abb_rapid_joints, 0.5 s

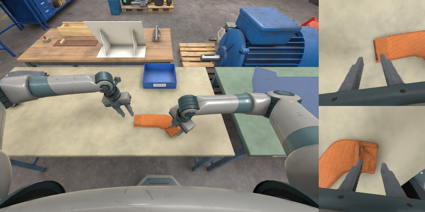R joints 61 34 -91 128 55 -88 148, 428 -95 57, 8 6 -99, -81 -58 -10, 48. L joints 74 47 -96 116 75 -69 71, 511 184 83, 0 -17 -98, 1 -98 17, 44. Torso joints 789. Base. Head 0 54. Camera 128 0 704, 58 0 -81, 0 -100 0
T_ROB_R: MoveAbsJ [61.1,33.5,-90.8,127.9,55.5,-88.4,148.4], vmax, fine, tool0;
T_ROB_R: g_MoveTo 47.6;
T_ROB_L: MoveAbsJ [74.1,46.9,-96.4,116.1,75.1,-69.3,71.4], vmax, fine, tool0;
T_ROB_L: g_MoveTo 44.1;
Set_torso [788.8];
Set_base [0.0,0.0,0.0];
Set_head [-0.1,54.3];

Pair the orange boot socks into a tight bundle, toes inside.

T_ROB_R: MoveAbsJ [59.9,35.2,-92.1,128.0,51.5,-85.9,147.3], vmax, fine, tool0;
T_ROB_R: g_MoveTo 43.7;
T_ROB_L: MoveAbsJ [74.2,46.9,-96.4,116.2,75.1,-69.4,71.5], vmax, fine, tool0;
